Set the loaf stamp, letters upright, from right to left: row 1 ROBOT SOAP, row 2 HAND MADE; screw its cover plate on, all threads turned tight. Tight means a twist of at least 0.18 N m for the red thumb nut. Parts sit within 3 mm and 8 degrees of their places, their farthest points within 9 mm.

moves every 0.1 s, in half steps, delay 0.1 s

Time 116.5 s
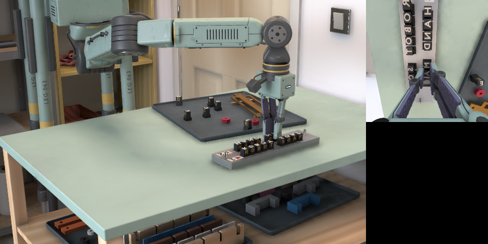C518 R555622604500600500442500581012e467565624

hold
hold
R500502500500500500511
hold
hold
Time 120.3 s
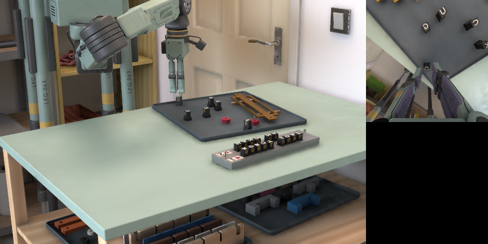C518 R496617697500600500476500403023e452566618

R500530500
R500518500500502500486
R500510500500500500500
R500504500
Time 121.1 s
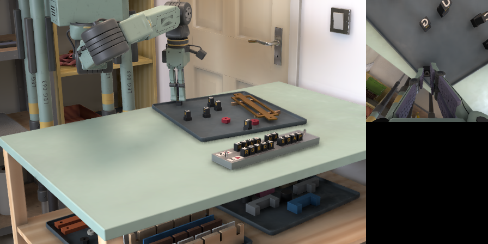C518 R496623697500600500475500403012e453567618

hold
hold
R500486500
R500468500
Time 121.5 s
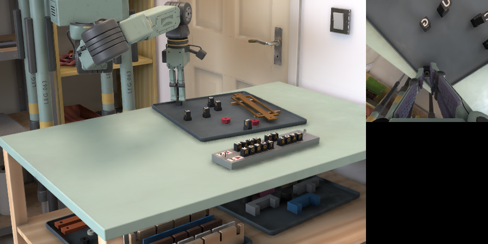C518 R496623697500600500475500403012e453567618

R503446497
R506436491500498500500e495486503
R519446472500492500500
R535468449500486500500
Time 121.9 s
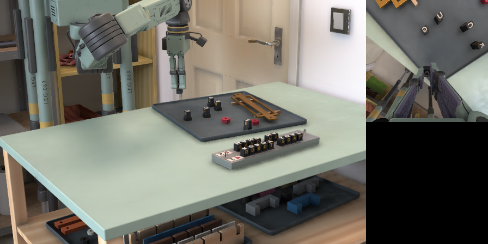C518 R497612696500600500476500403012e451564619

R556486419500478502500e472514489
R571496398500472500500e467508492
R578500385500468500500e468494497
R581500381499468498500e486504497
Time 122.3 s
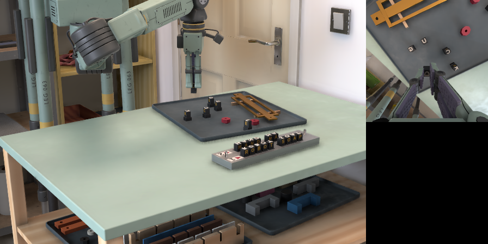C518 R509609678499600501493501400012e447567617

R584500378499466498500e496494501
R584502378499466498500e509492504
R582500378497466497500
R584502380497466497500
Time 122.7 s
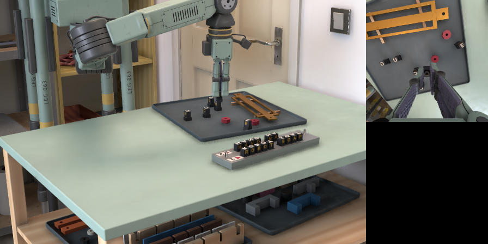C518 R529609650499600502520502402012e447567617

R584506380497468497500
R583508382499468498500e550492514
R581510381499466498500e559490518
R578508385497468497500
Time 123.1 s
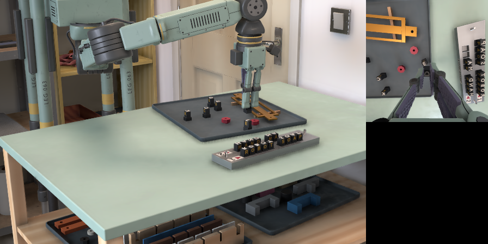C518 R544610629499600502539502408012e455568618

R568510401497472497500
R556508421497478497500
R539506448497484497500
R526504467496490499500
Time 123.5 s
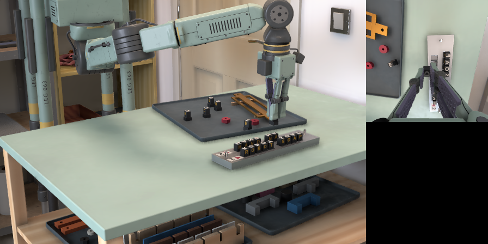C518 R557612610499600502555502417012e469570623

R514502485
hold
hold
hold
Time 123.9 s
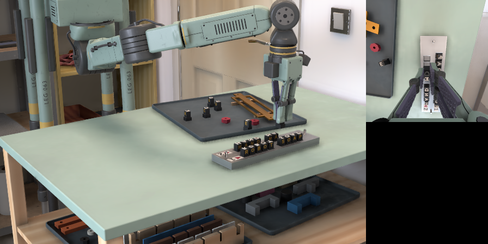C518 R560612607500600500558500418012e473570625

R500512500
R500524500
R500532500
R500528500
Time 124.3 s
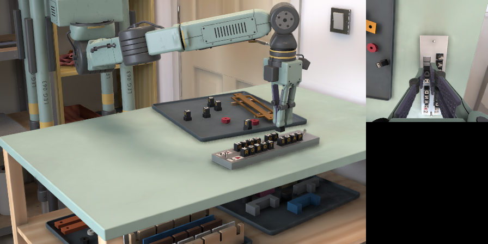C518 R560615607500600500558500418012e473571624

R500524500
R502520500
R502516500
R500514500
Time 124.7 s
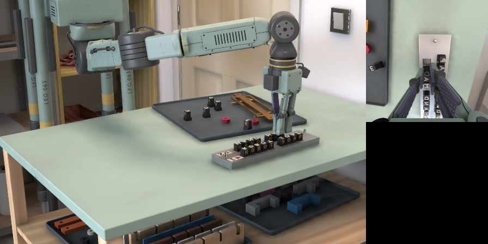C518 R560620607500600500558501418012e472574623

R500512500
R500508500
hold
hold
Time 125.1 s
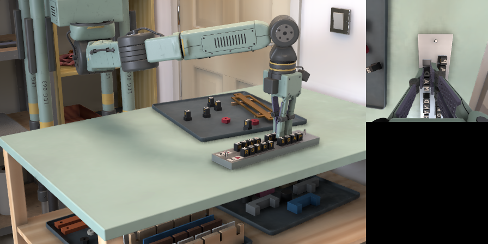C518 R560622607500600500558500418012e472575623

R500502500500500500511
hold
hold
hold
hold
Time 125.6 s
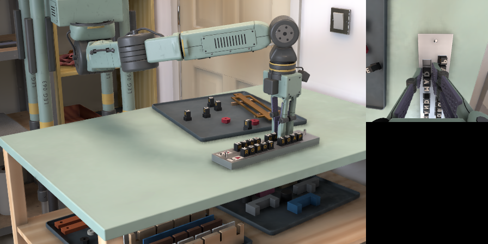C518 R560622607500600500558500418023e472575623

hold
R500492500
R500480500
R499466504500504500500
R494456509500512500500
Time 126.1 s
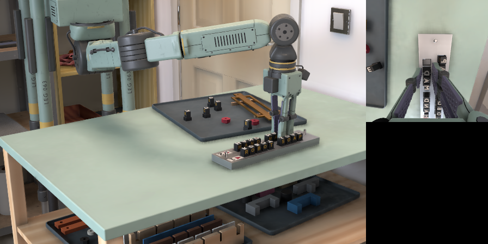C518 R560621607500600500558500418023e472574623

R487460522500530500500
R477476536500552500500
R467492552500572500500
R460498565502588500500
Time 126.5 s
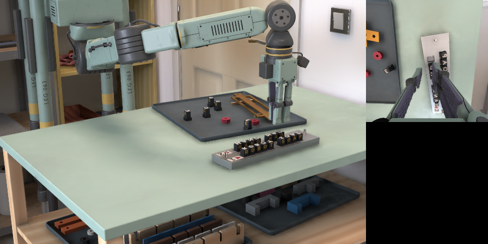C518 R556613613500600500533500406023e467569622

R457502570502598500500
R456504572502600500500
R460508565502590500500
R467512554502576500500
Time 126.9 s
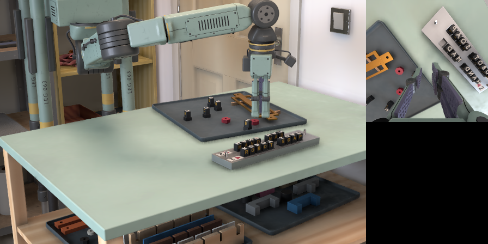C518 R547614627500600500467500406023e457565620

R474512539501558502500
R483510527501538502500
R492506515500520500500
R497504505500508500500
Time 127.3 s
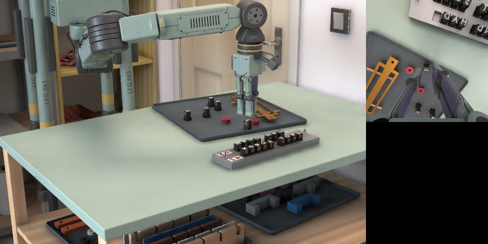C518 R543616634500600500436500423023e454563620

hold
hold
hold
R500516500
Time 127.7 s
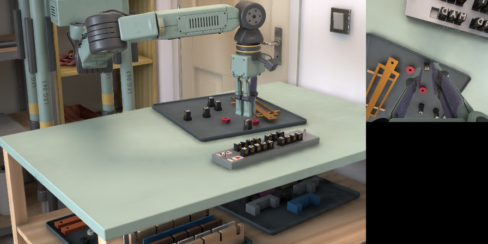C518 R542616635500600500433500425023e453563620

R502532500
R502534499
R502524500500500500486
R500514500
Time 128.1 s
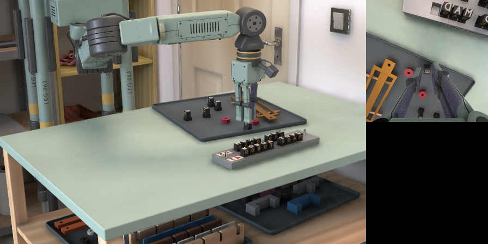C518 R542622634500600500433500425023e454565619

R500508500
hold
R500502500500500500495
hold
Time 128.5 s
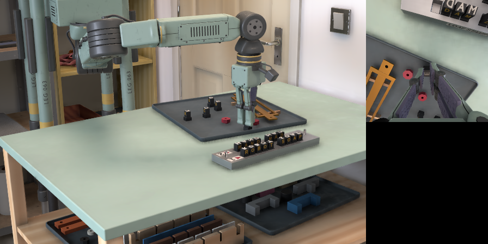C518 R542623635500600500433500425012e454566619

hold
R498486500
R500468500
R500446498500498498500
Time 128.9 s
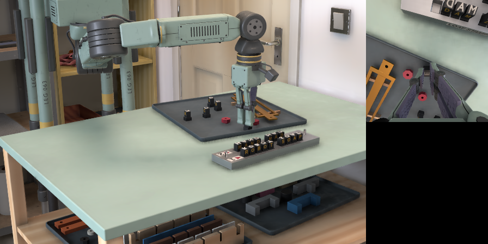C518 R542621635500600500433500425012e454564619

R503436497500494500500
R511446486500480500500
R522468476500462500500
R531486462500442500500
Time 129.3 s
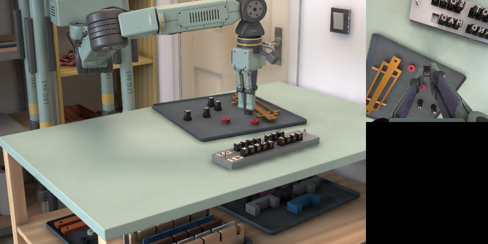C518 R544610633500600500441500419012e456561621

R540496452500428500500
R545500447500418500500
R546502445498414500500
R546506445499414498500
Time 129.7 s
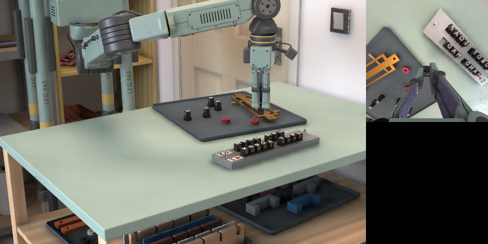C518 R551609624499600501482501402012e463564622

R543510447499418498500
R540512454499426498500
R533514463498440500500
R522510474498460500500
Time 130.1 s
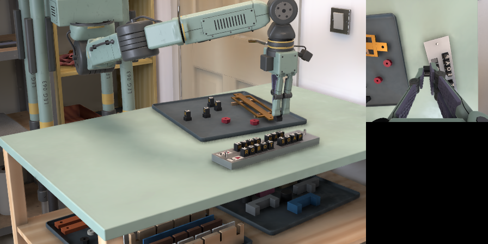C518 R560610614500600501539501408012e473569625

R514508485498476500500
R506504493499488498500
hold
R500500498500500500500
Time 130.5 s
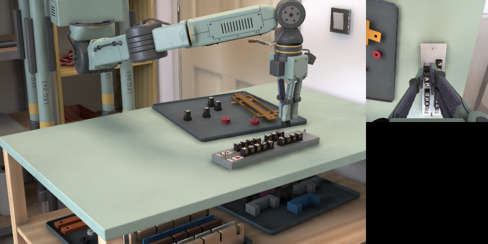C518 R564612610500600500558500418012e477570627

R500500500
hold
R500502500
R500512498
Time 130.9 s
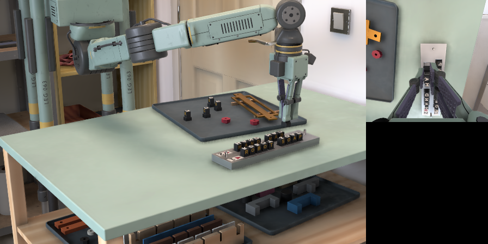C518 R564612610500600500558500418012e477570627

R500524498
R500530500
R500528500
R500524500
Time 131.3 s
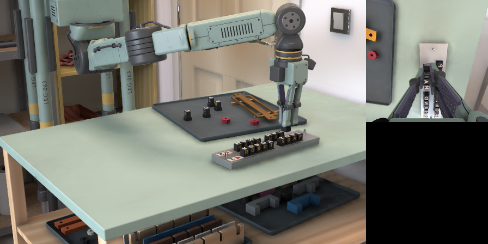C518 R564616610500600500558500418012e477572626

R500520500
R500518500
R498516500
R500512500
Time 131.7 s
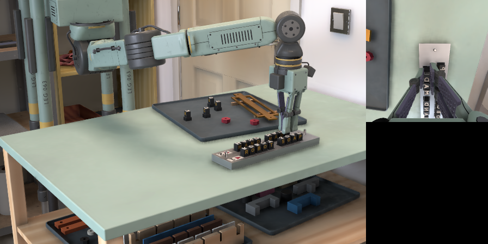C518 R564621610500600500558500418012e476574625

R500506500
hold
hold
R500502500500500500511
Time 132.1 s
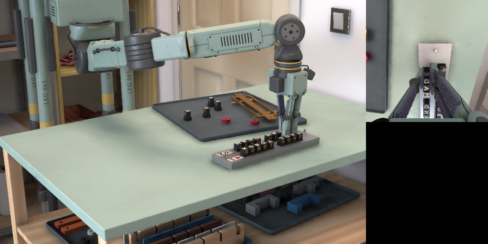C518 R564622610500600500558500418012e476575625

hold
hold
hold
R500492500
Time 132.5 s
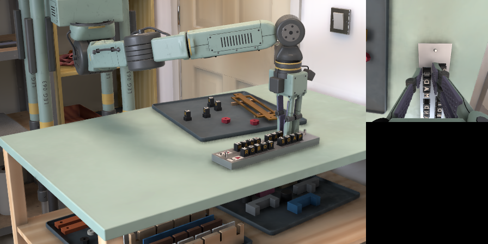C518 R564622610500600500558500418023e476575625

R500480500
R499466506500498500500
R496456518500492500500
R494462544500478500540
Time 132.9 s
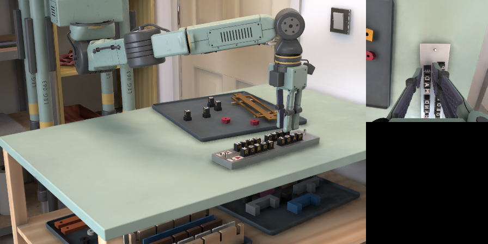C518 R563616611500600500560500420023e476572626

R489476573500462500540
R484492605500448500540
R480498631502436500540
R478500647502428500538e495508495
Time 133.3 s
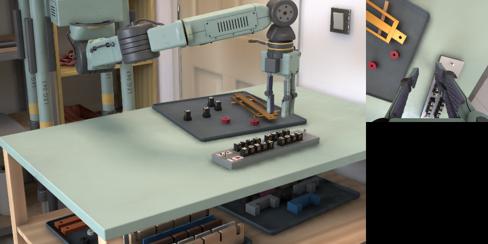C518 R560613631500600500583500445047e471570624

R476502653502426500500
R477506651501426502500
R477508649501426502500
R481512633502434500500
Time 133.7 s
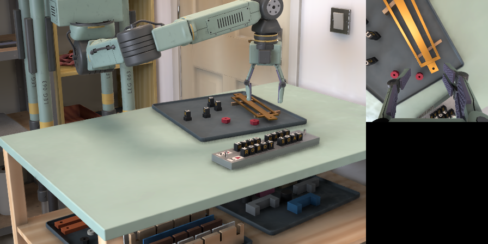C518 R555614658500600499599500488076e473571624

R482516613502444500500
R487516581502460500500
R493510556502472500500
R497506530502486500500
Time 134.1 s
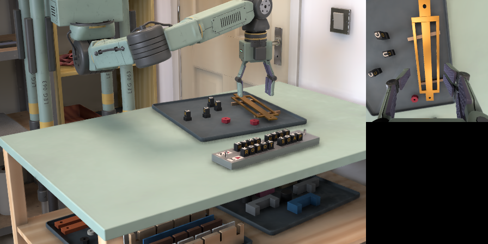C518 R551616679500600500597500524076e479572627

R499502512
hold
hold
R500516498
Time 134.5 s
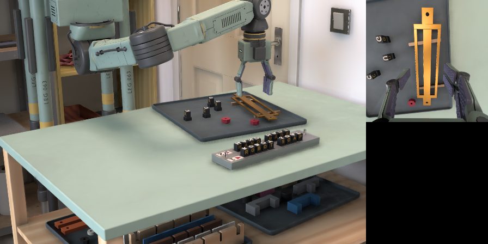C518 R551617682500600500596500528076e480573628

R500532498
R500538498
R500530498
R502520500
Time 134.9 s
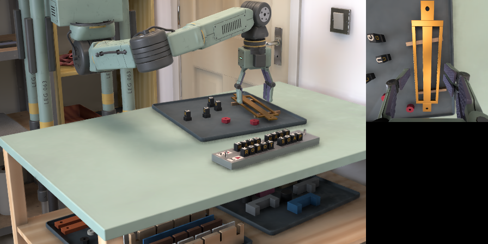C518 R551623681500600500596500528076e480575628

R502512500
R500506500
hold
hold
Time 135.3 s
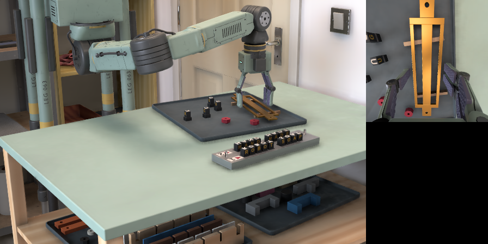C518 R551625681500600500596500528076e480577627

R500500500500498500477
hold
hold
hold
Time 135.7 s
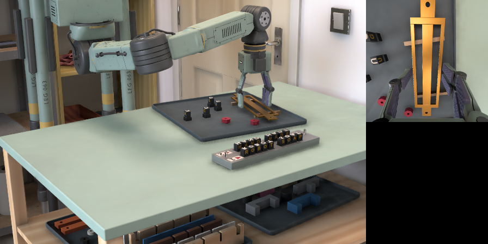C518 R551625681500600500596500528064e480577627

hold
hold
hold
hold
